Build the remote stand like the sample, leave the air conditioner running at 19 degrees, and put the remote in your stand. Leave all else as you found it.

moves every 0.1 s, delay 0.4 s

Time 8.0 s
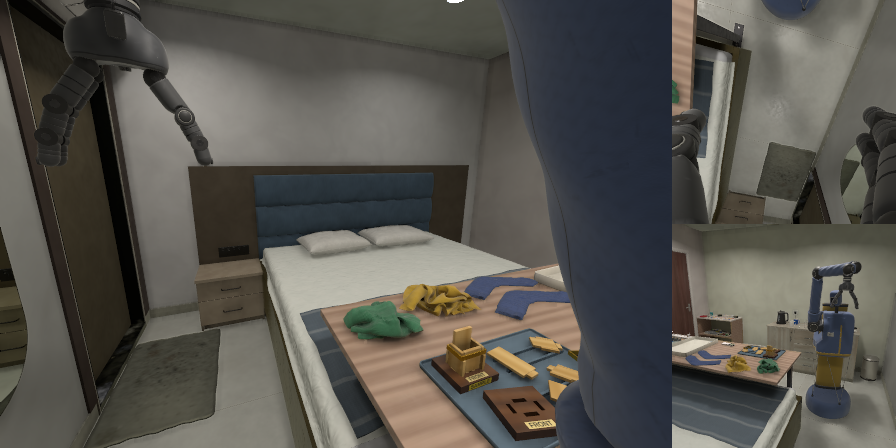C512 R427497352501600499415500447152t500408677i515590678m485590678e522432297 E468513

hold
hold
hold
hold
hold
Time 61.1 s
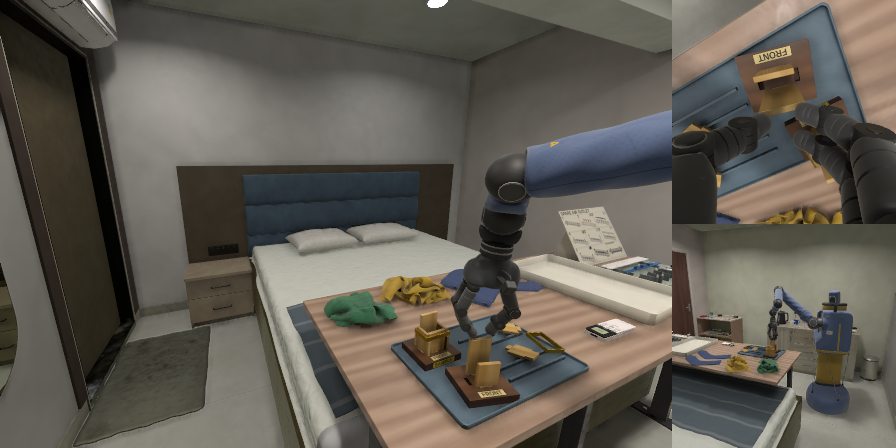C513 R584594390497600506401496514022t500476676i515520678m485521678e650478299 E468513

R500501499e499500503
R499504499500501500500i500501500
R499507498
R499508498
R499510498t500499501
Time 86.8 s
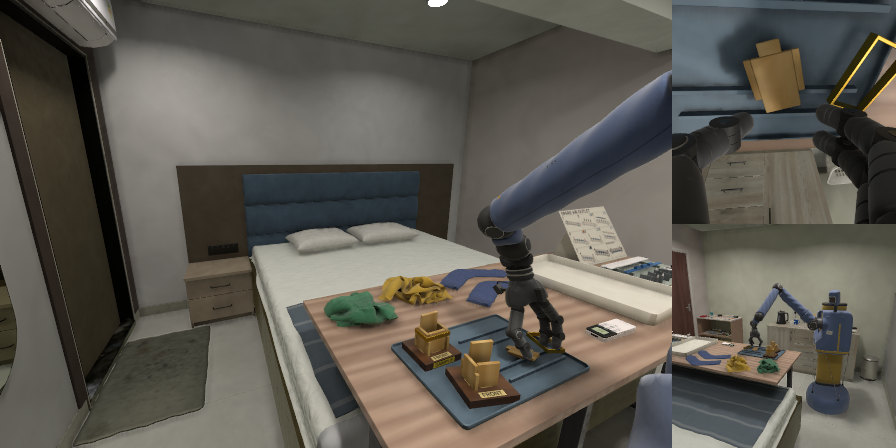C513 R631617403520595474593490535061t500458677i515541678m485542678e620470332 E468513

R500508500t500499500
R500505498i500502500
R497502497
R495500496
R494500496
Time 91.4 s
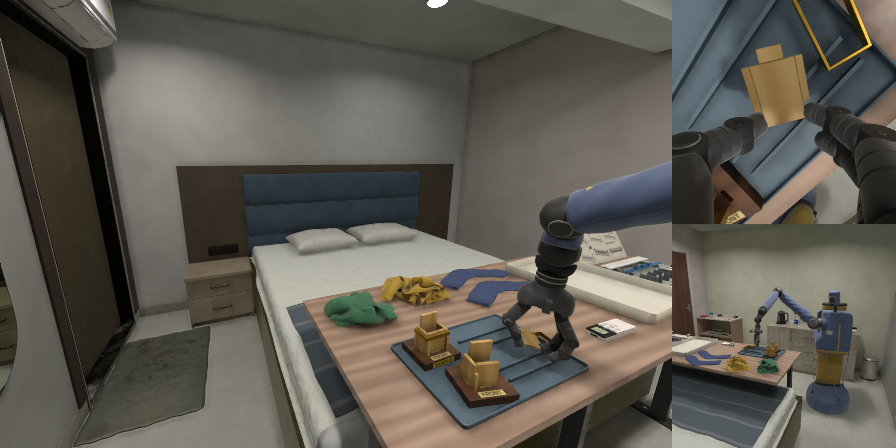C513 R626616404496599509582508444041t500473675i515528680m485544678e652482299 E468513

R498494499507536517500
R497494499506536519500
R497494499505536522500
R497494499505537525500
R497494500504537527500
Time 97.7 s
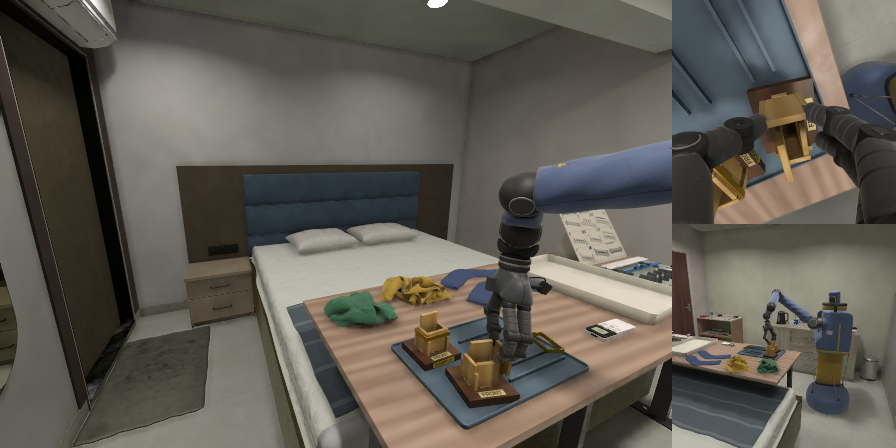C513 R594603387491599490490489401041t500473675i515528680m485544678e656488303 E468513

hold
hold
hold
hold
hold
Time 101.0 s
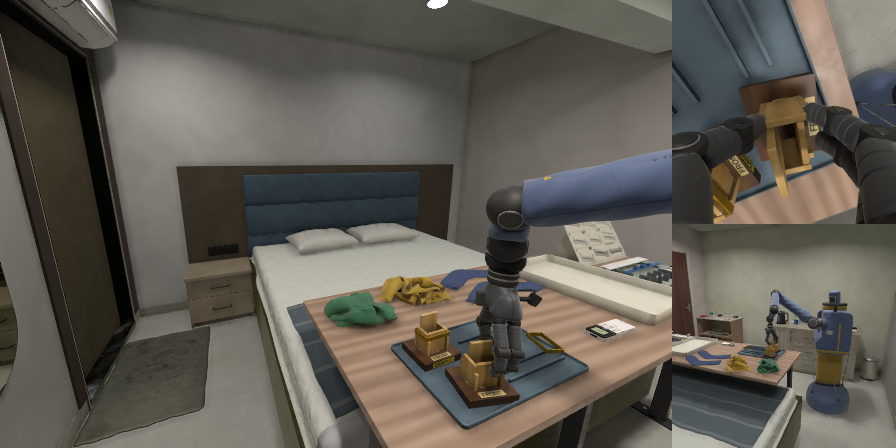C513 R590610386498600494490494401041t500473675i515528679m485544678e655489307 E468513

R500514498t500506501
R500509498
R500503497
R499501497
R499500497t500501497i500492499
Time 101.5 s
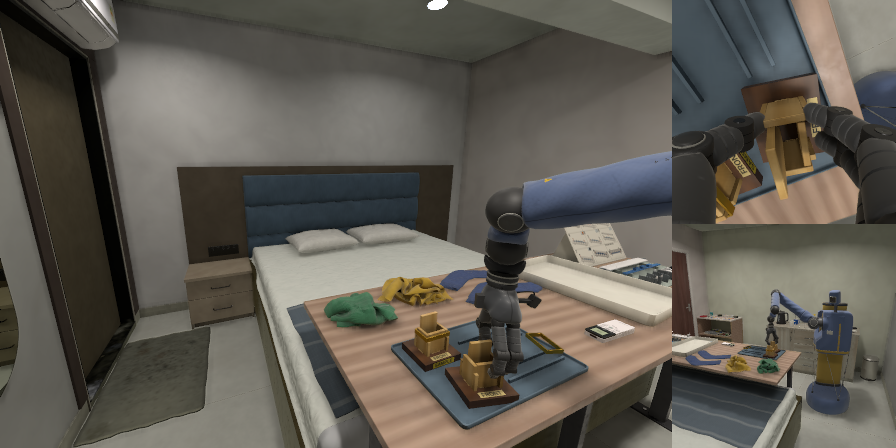C512 R591611386499600497490496401042t500471678i515528679m485544678e655489308 E468513

Rt500499496i500487498
Rt500498496i500487498
Rt500503495i500486497
Rt500507496i500485496
Rt500501499i500502499m500498501
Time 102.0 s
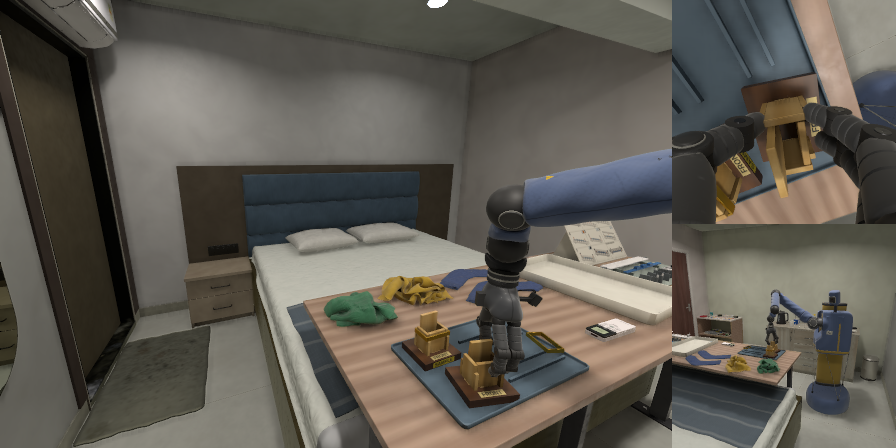C513 R590610385499600495490495401043t500470678i515528679m485544678e655489306 E468513

Rt500498501i500509499m500498500
Rt500495503
Rt500493505i500511500
Rt500497502i500507501
Rt500501500i500502501
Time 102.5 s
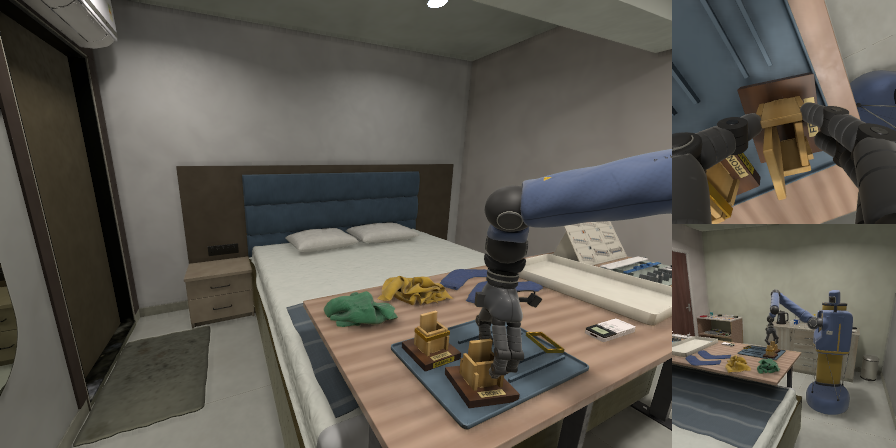C513 R590610385499600494490494401045t500467674i515526679m485544678e655489307 E468513

Rt500503498
Ri500499500
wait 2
R500492499
R500485499
R503482503
R506483508i500500499
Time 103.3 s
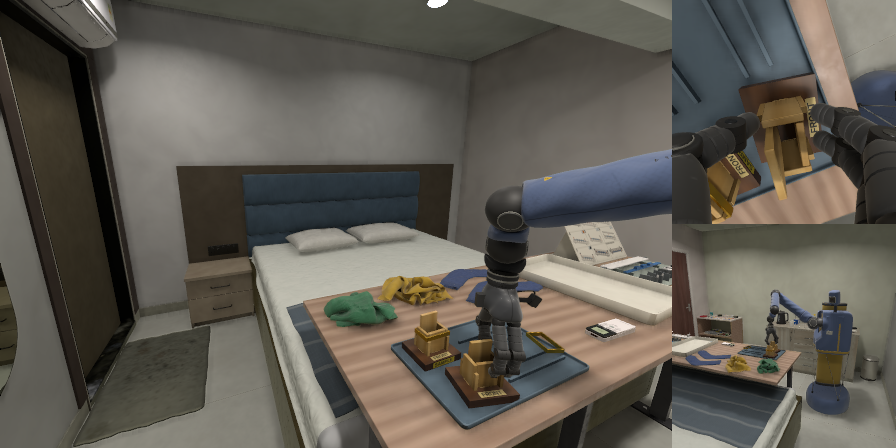C513 R590611385499600494490494401053t500464677i515536679m485542678e655489307 E468513

R507487513
R506492516
R504496515i500501500
R501498512
R499498508
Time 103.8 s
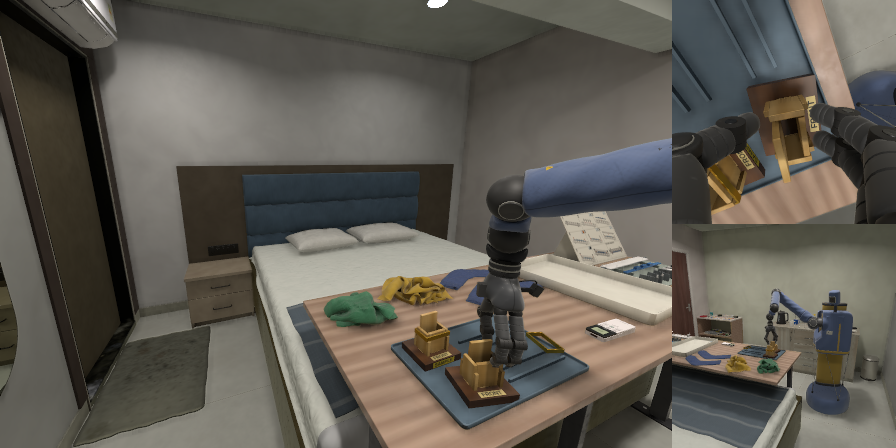C513 R592604387499600494490494401053t500464676i515536679m485542678e653486305 E468513

R499499504
R500503500
R500507498
R500510497
R500511497
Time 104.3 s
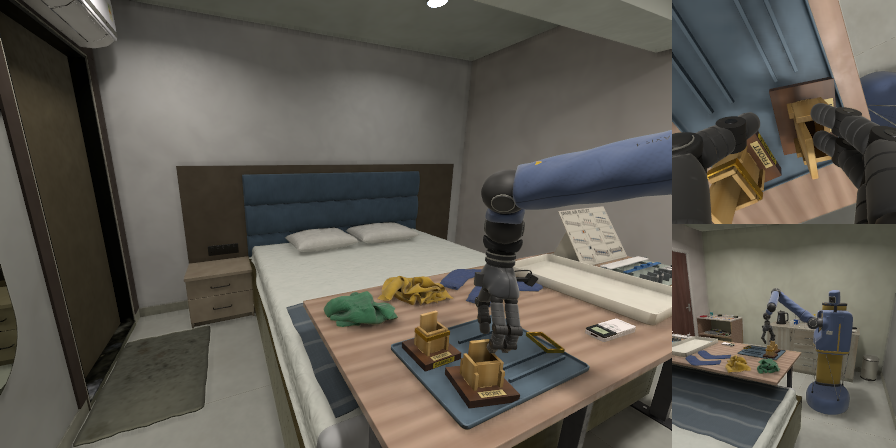C513 R593603395499600494490494401053t500464676i515536678m485542678e651485309 E468513

R499507497
R499502496
R500497498
R500494499m500501501
R500488499m500502501
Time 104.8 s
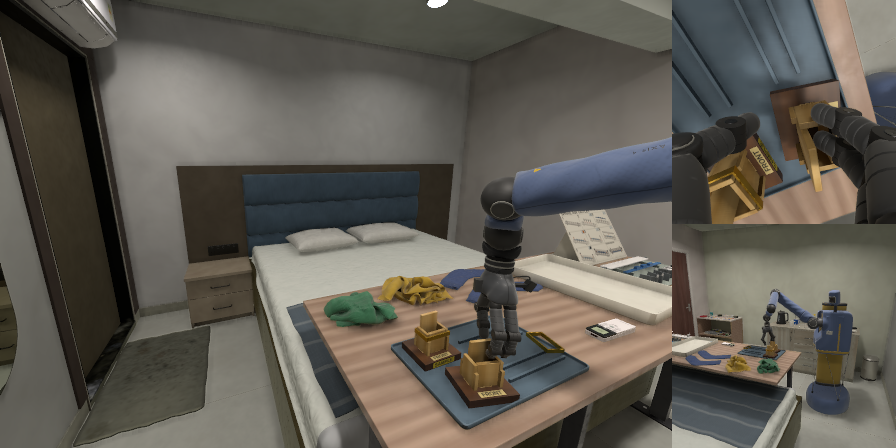C513 R593607394499600494490494401053t500464676i515536678m485543678e652487311 E468513

R500484498m500501500
R500488498
Rm500499500
hold
hold
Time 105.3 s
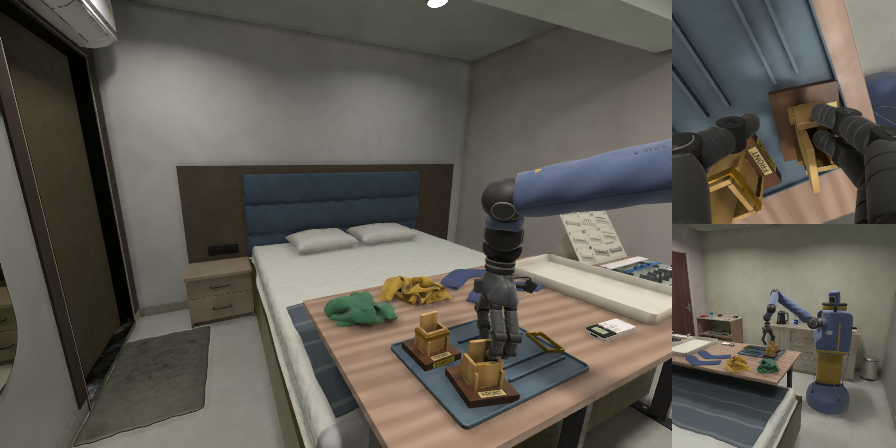C513 R593606394499600494490494401053t500464676i515536678m485543678e652487310 E468513

R503497498t500494500i500504500m500498500
R506495496
R512494497500502500500
R518496500500507500500
R527501508500517499500
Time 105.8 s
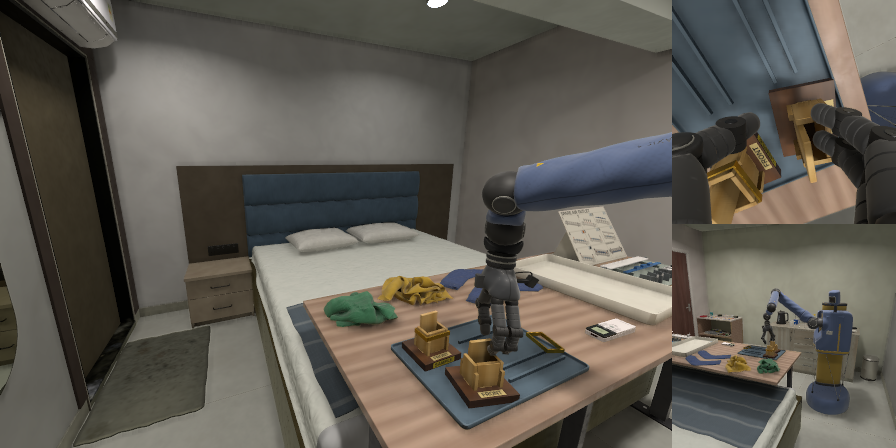C513 R594603394499600494490494401053t500464676i515536678m485542678e651486309 E468513

R535505517501527498500
R542509522501534498500e502506505
R548510525501538498500e495497507
R549509526501539498500e499504509
R549509526502540498500e507516511
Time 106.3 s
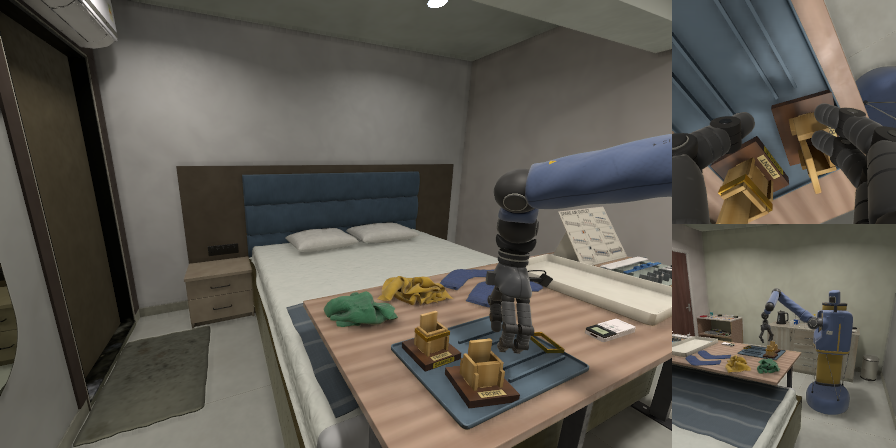C513 R602602395498600494477494403060t500458676i515540678m485541678e653486306 E468513

R550511525502540498500e511524513
R549510525502538498500
R542510522501534498500
R533509517501528498500
R520511510501517499500
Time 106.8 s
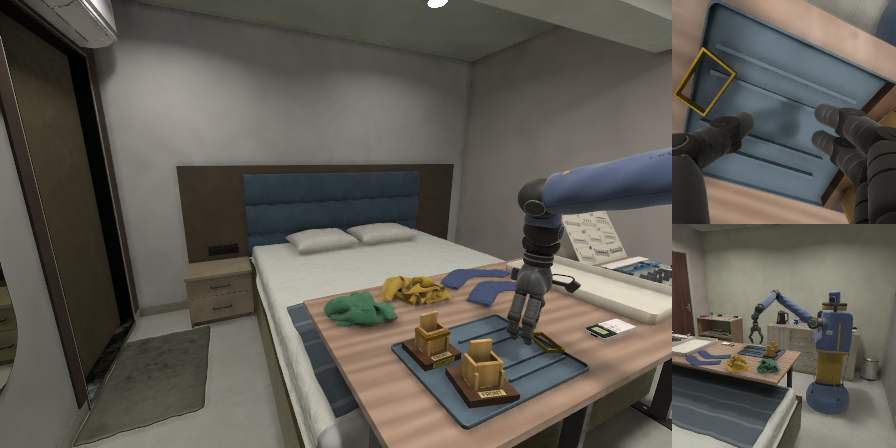C513 R627608409498600496420496440060t500458676i515540678m485541678e654489309 E468513

R509512504501507499500
R502509500501502499500
R499505499
R499501499
hold
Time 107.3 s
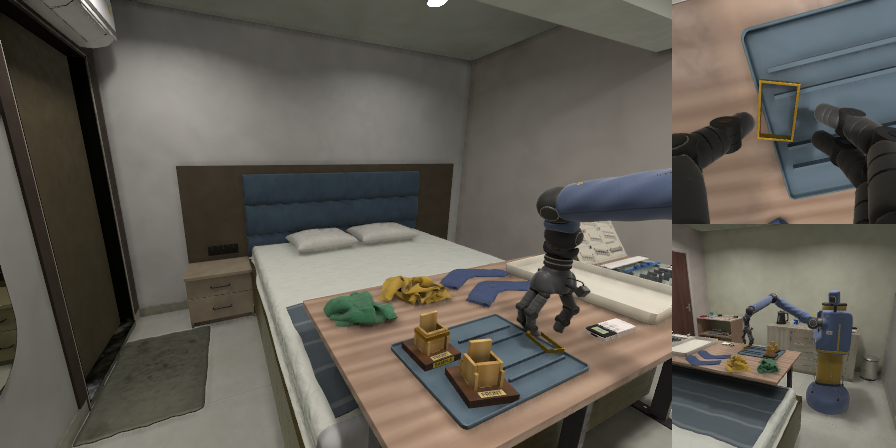C513 R646614420498600498401498489060t500458676i515540678m485541678e658500314 E468513

hold
R500500498
R501502498
R501504498501500499500
R501505498
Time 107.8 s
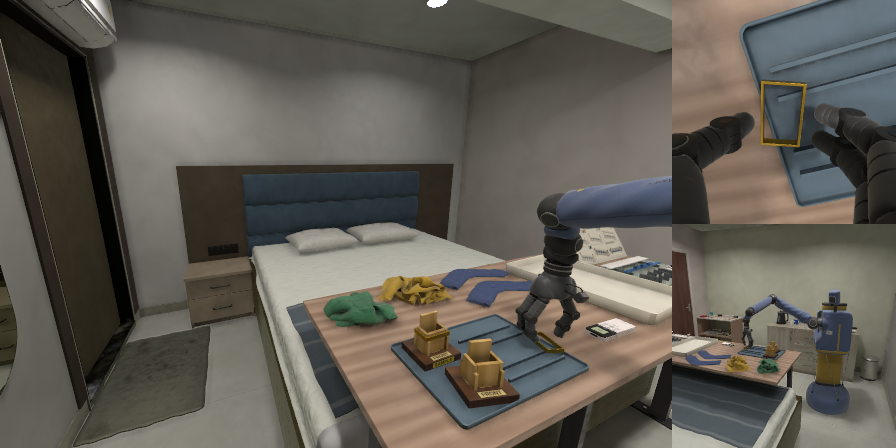C513 R647618421499600499400498492060t500458676i515540678m485541678e659502315 E468513

R500507498
R499509499
R499508499
R500505499
R500502499
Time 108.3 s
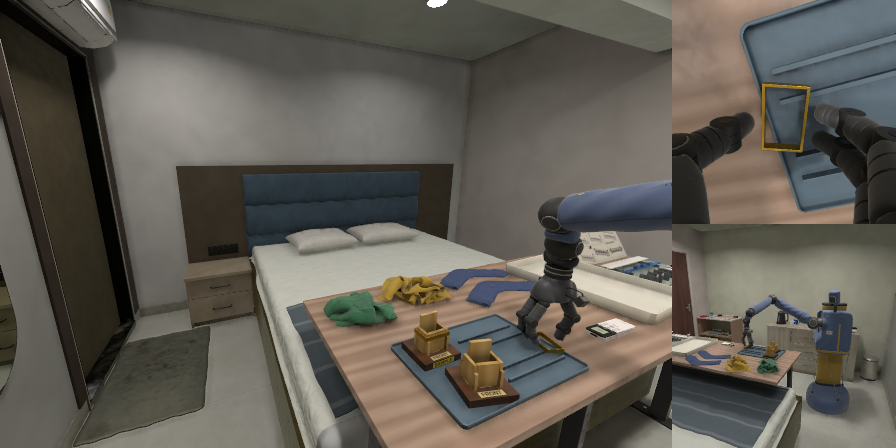C513 R647621421499600500400499492060t500458676i515540678m485541678e660503315 E468513

R500501499
hold
hold
hold
Rt500508500i500495500m500494500
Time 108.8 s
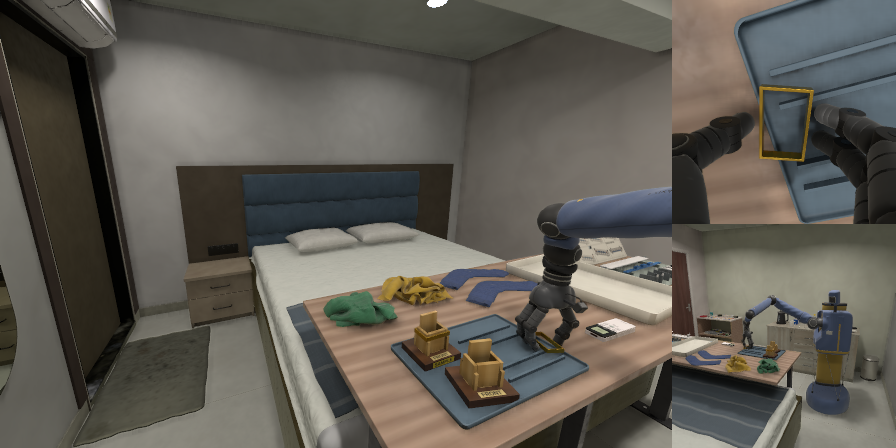C513 R647625421499600500400499492060t500458676i515540678m485541678e660505316 E468513

Rt500510500
Rt500505500i500495500m500494500
Rt500504500i500495500m500494500
Rt500499500i500495500
Rt500508498i500495499m500495498
Rt500516495i500491497m500490497
Rt500520494i500488497m500488497
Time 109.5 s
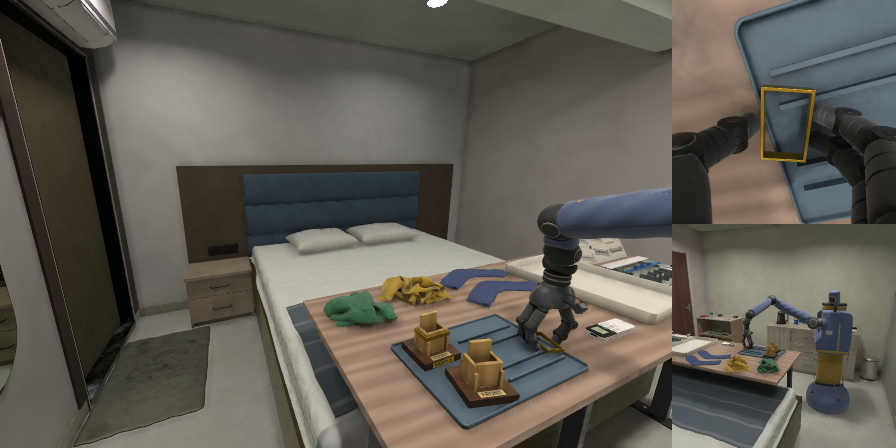C513 R647625421499600500400499492048t500466677i515536678m485536678e660505316 E468513

Rt500517495m500488497
Rm500487497
Rt500516496
Ri500488497m500488497
Rt500515496
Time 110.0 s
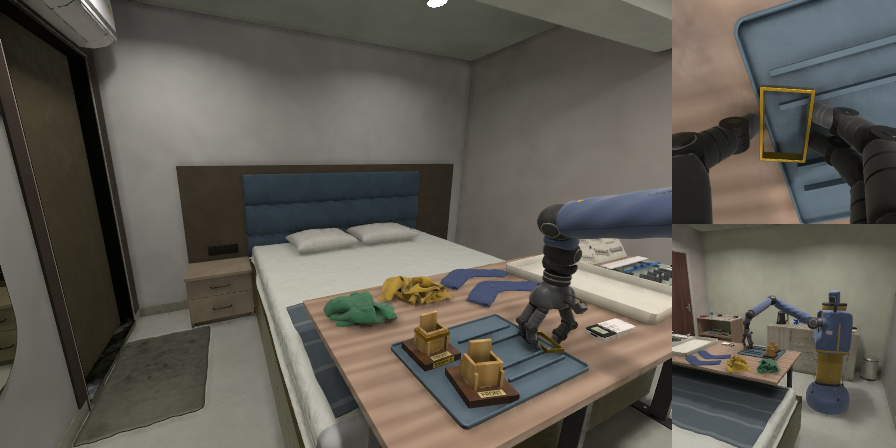C513 R647625421499600500400499492043t500468676i515534678m485534678e660505316 E468513

hold
Rt500514496i500489497m500489497
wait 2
R499493498
R499488498
R498479498500499500500
R494472496500496500500
R484470491500489500500
R473472485500480500500
R461472479501472500500
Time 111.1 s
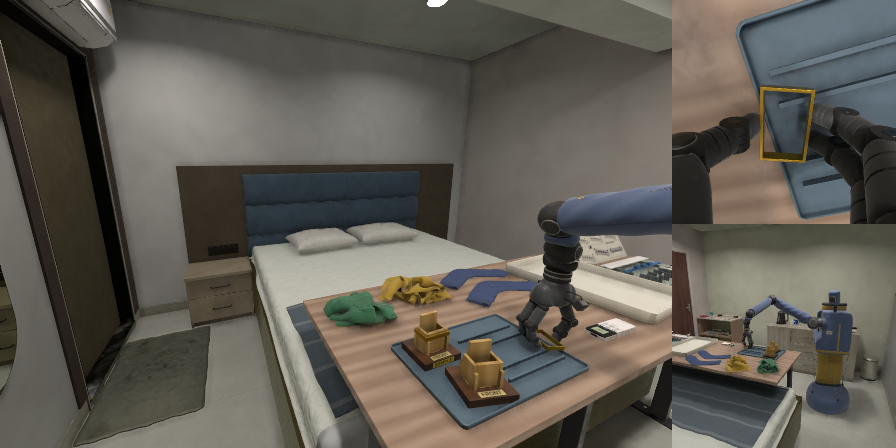C513 R647622420499600500400499492044t500468676i515534678m485534678e660504315 E468513

R452470475501466500500
R448470472500462500500
R446472472500461500500
R446476472500461500500
R447479472500461500500e488479489
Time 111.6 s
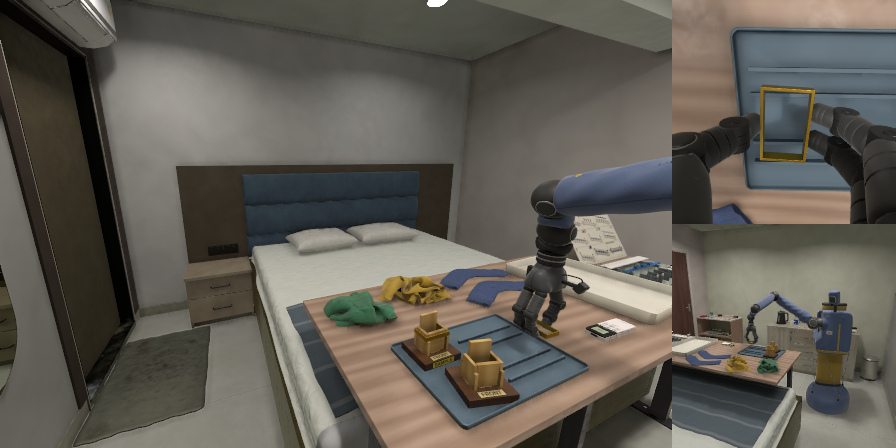C513 R634608413500600501409500459044t500468676i515534678m485534678e657493309 E468513

R447482472500461500500e488481491
R447485473500462501500e489485493
R451491474499465501500e491490497
R457497477499469500500
R470508484500478500500
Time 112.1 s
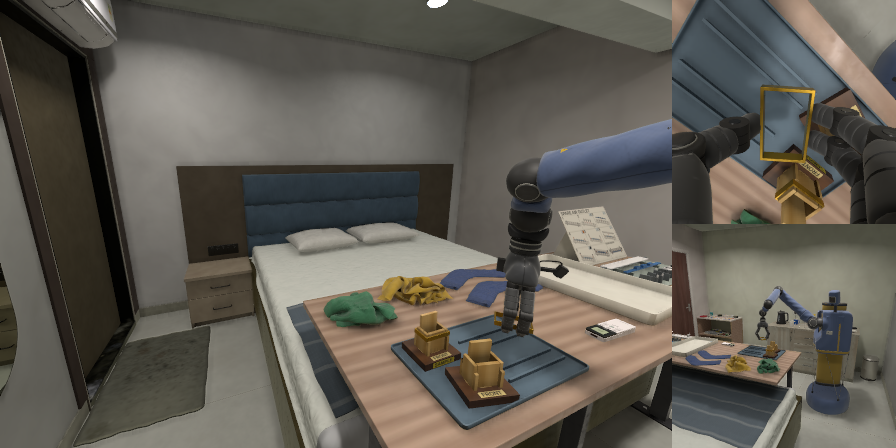C513 R606595399501600502459502409044t500468676i515534678m485534678e650479300 E468513

R482519490500487501500
R492524495500494502500
R497523498
R500515499
R500508499500500500500
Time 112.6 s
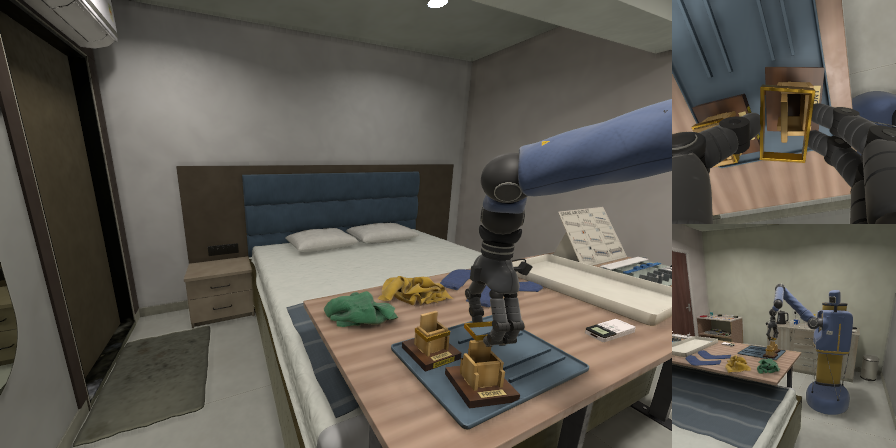C513 R586594388501600502510502400044t500468676i515534678m485534678e645472299 E468513

hold
hold
hold
R500499495
R500501492
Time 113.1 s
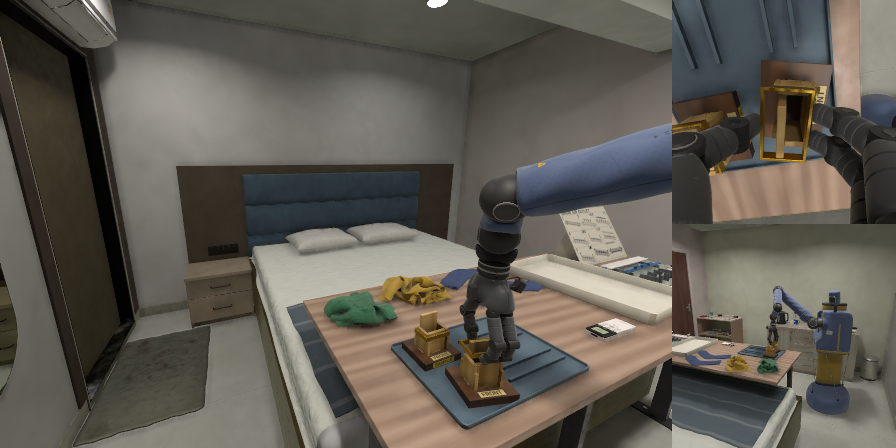C513 R584605387500600502515502401044t500468676i515534678m485534678e648478303 E468513

R500503492
R500504494
R500503496
R500502498
R499502499
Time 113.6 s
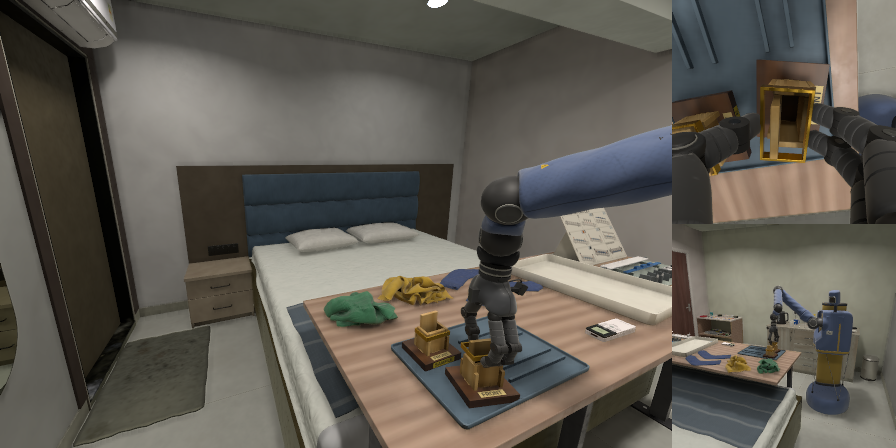C513 R584605385500600502515502401044t500468676i515534678m485534678e648478303 E468513

R499503499
R500505498
R500506498
R500506498
R500506499
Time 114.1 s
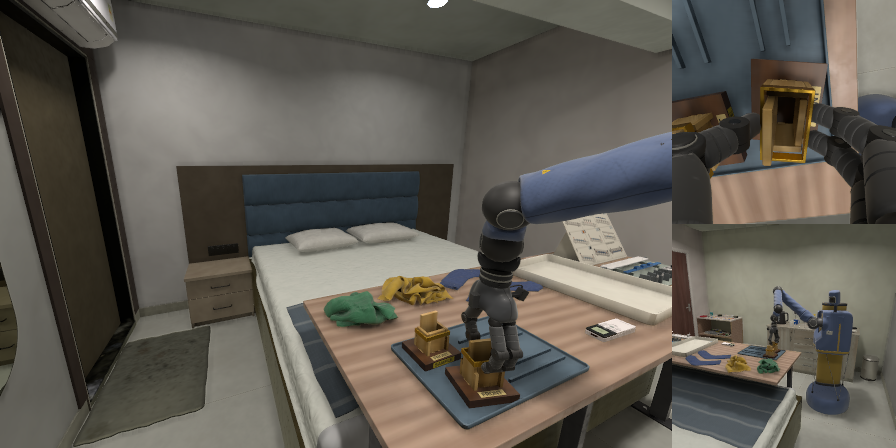C513 R584608384500600502515502401044t500468676i515534678m485534678e649480303 E468513

R499505499
R499503499
hold
Rt500515496m500488498
hold
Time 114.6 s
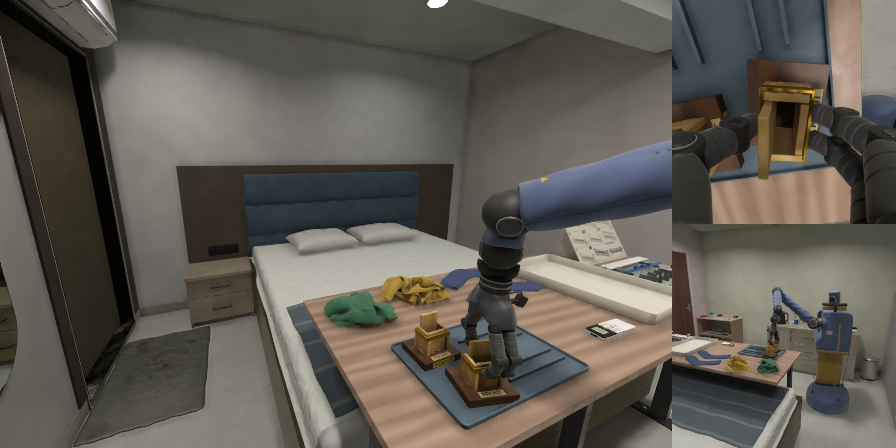C513 R584611384500600502515502401044t500468676i515534678m485534678e650481305 E468513

hold
R500501498t500508498i500494499m500494499
Rt500499500i500499500m500499500
Rt500498500i500501500m500501500
R500500499t500498500i500503500m500503500
Rt500497500i500504500m500504500
Rt500492500i500508500m500508500
Ri500506500m500506500
R499498498i500503500
Rm500501500
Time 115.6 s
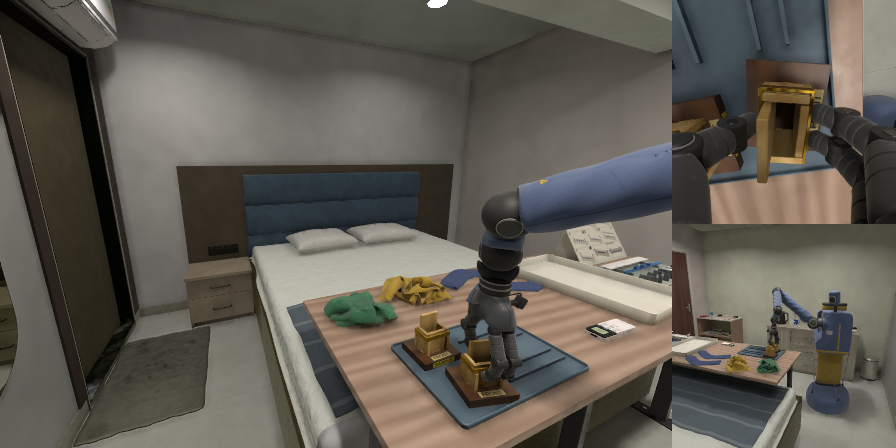C513 R584613384500600502515502401048t500465676i515535678m485535678e650482306 E468513

hold
R500498499
R500497499
R499494499
R499490499
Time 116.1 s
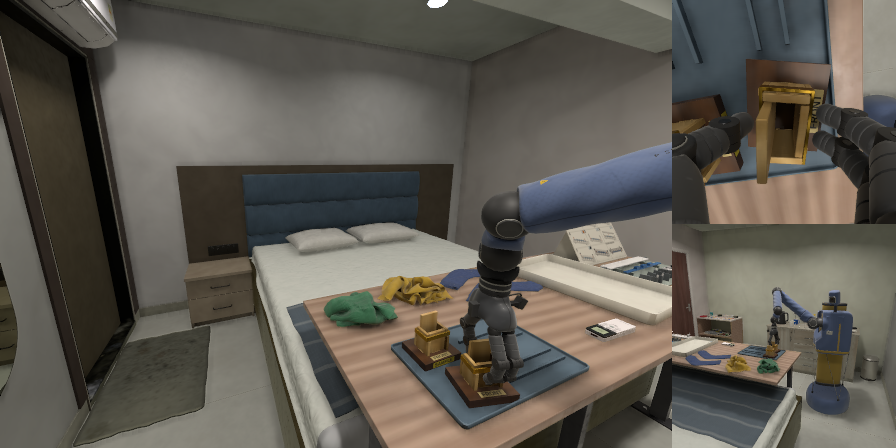C513 R584613384500600502515502401062t500457676i515542678m485542678e650482305 E468513

R500489499
R500489499
R499485499
R499475499
R503470500e492485487
R507470501e493486487
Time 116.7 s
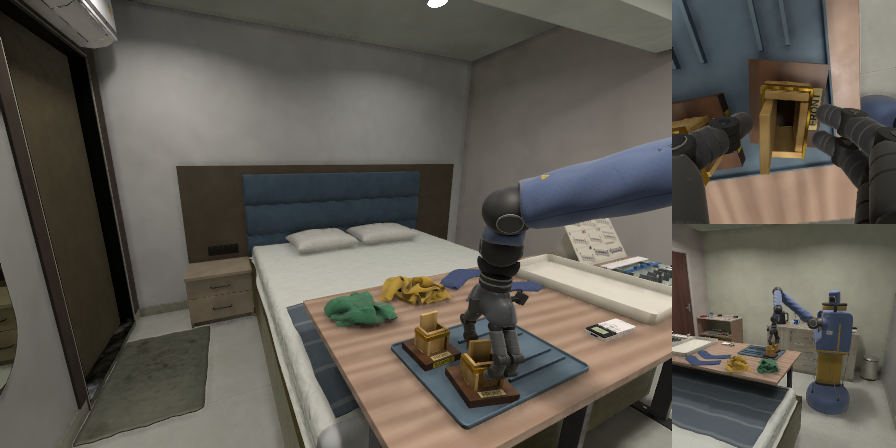C513 R584610384500600502515502401062t500457676i515542678m485542678e650481304 E468513

R518479506
R532491513499498500500
R548500519499497499500
R561504525500497499500
R569505528500497499500
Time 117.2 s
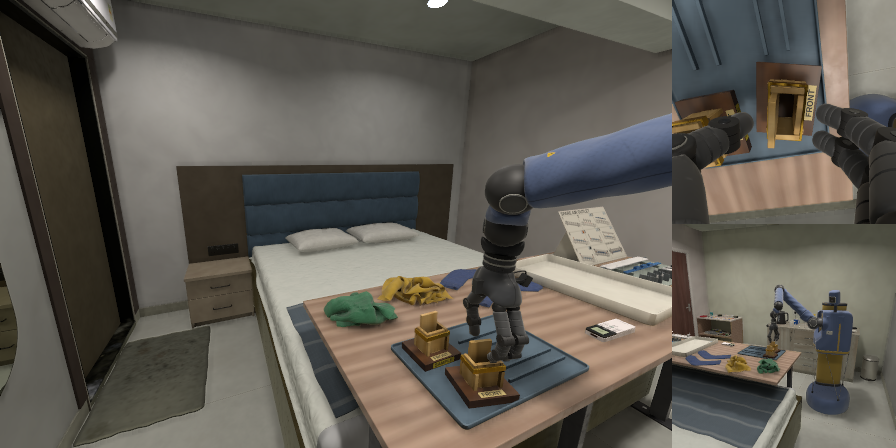C513 R585600384500600502515502401062t500457676i515542678m485542678e647474298 E468513

R574506530500497499500
R576507531501497498500
R577507531501497498500
R577506531500497498500
R577506531500497498500
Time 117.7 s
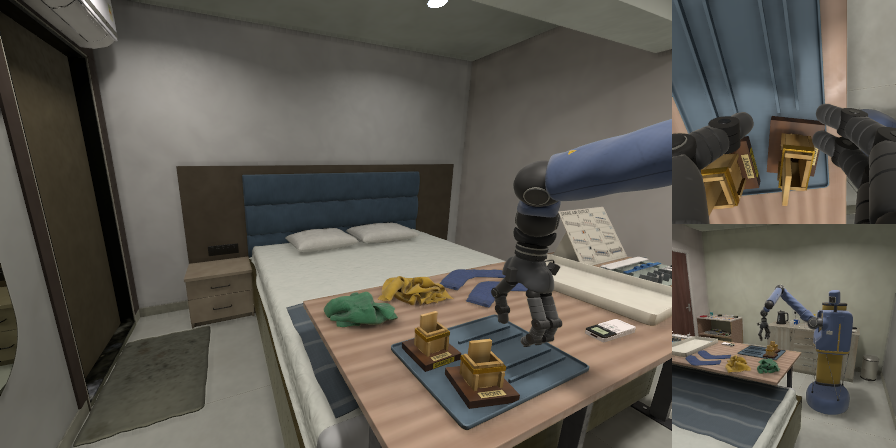C513 R612598397499600500520500402062t500457676i515542678m485542678e648476296 E468513

R576507531501497498500
R576507531501496498500
R572506529501497498500
R562505525501497498500
R555504521e496529542
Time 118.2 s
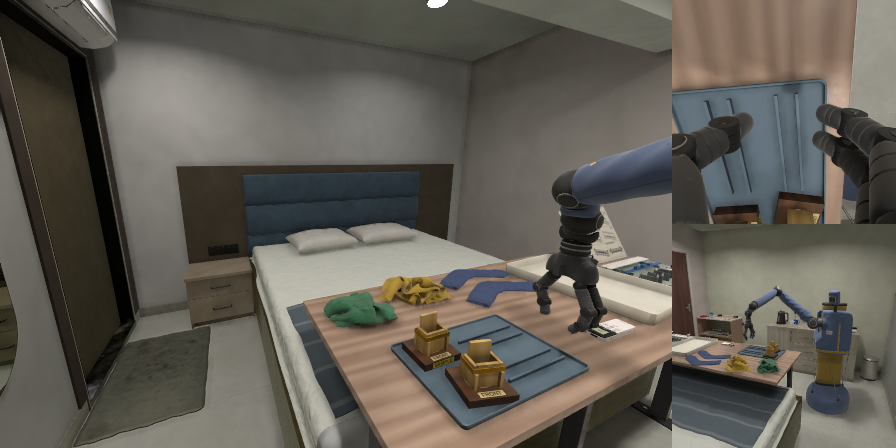C513 R653602415499600499526499403062t500457676i515542678m485542678e647480308 E468513

R549503519501498498500e496531540
R542504517500498499500e497535538
R538503515500498499500e499540537
R535503514
R531503512501499499500
